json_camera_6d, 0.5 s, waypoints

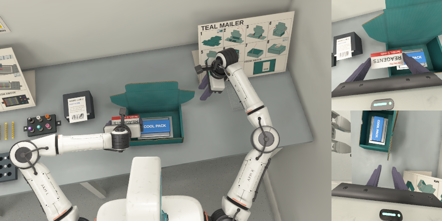R 152 -74 1379, -22 41 88, -7 -91 40, 40. L -167 50 1387, -5 -19 98, 100 -8 3, 114. Base. Camera 1427, 0 -38 -93
{"right": {"position": [0.152, -0.074, 1.379], "rotation": [-0.972, -0.030, -0.233, -0.068, -0.913, 0.403], "gripper": 0.040}, "left": {"position": [-0.167, 0.050, 1.387], "rotation": [-0.070, -0.979, -0.191, 0.996, -0.078, 0.034], "gripper": 0.114}, "base": [0.000, 0.000, 0.000]}

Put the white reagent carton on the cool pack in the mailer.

{"right": {"position": [0.152, -0.074, 1.378], "rotation": [-0.972, -0.031, -0.234, -0.068, -0.913, 0.402], "gripper": 0.040}, "left": {"position": [-0.054, 0.041, 1.393], "rotation": [-0.060, -0.980, -0.190, 0.998, -0.065, 0.020], "gripper": 0.111}, "base": [0.000, 0.000, 0.000]}
